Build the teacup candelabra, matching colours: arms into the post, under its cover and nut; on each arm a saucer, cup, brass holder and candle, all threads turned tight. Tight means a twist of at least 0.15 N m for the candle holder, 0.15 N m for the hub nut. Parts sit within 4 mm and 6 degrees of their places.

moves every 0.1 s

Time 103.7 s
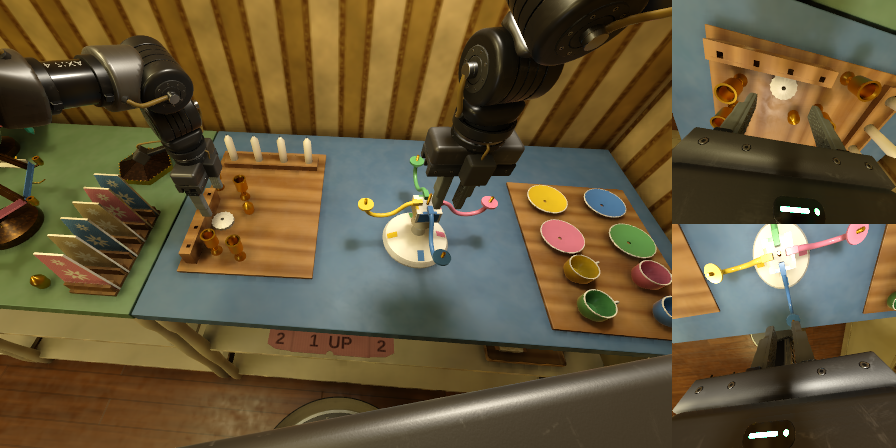C553 R543594329500600500600500501022e600501318 L431632365500600500507500600072e402539315

L500511500
L500522499
L500527499
L500527500e506515502
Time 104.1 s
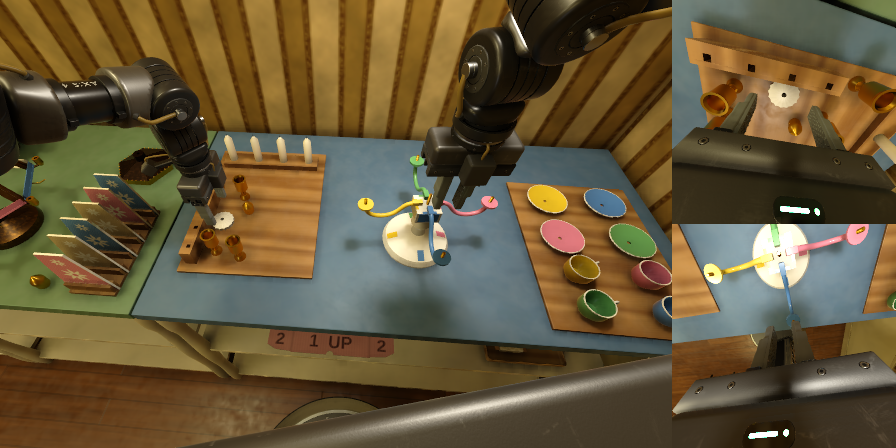C553 R543594329500600500600500501022e600501318 L431641364500600500507500600072e403545316

L500527500
L500525500
L500519500
L500512500
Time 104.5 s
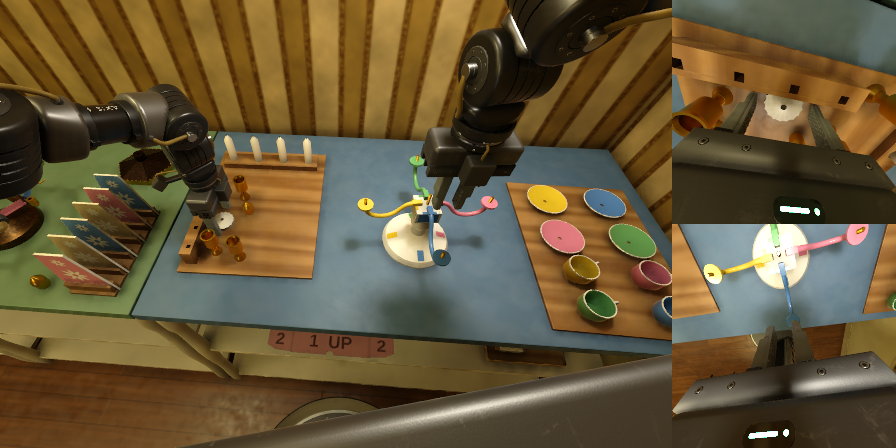C553 R543594329500600500600500501022e600501318 L431651364500600500507500600072e405551317

hold
L500501500
L500500500
L500500499500499500460
L500500499500499500460
